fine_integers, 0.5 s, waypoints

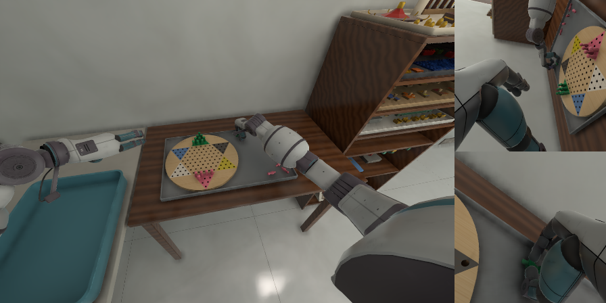R 850 -443 8, 19 -4 -98, 96 -18 19, 0, tips 24 42 132, 27 72 135, 9 54 92. L 730 113 266, 72 -24 -66, 12 97 -22, 119, tips 21 14 152, 30 -130 154, 6 -130 154. Base. Camera 187 -35 685, 62 -30 -72, -44 -90 0
84988,-44304,774,22974,19013,1783,47,2435,4191,13246,2702,7168,13481,888,5387,9176,73023,11252,26610,317,23073,-3152,11900,2140,1363,15190,2991,-12968,15357,579,-13020,15446,0,0,0

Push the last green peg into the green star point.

83475,-44083,3056,22102,20678,1377,0,2545,5261,12806,2922,6173,13035,891,5395,8360,73028,11249,26614,316,23073,-3151,11900,2139,1349,15195,2994,-12957,15361,579,-13008,15449,-3,-8,-2
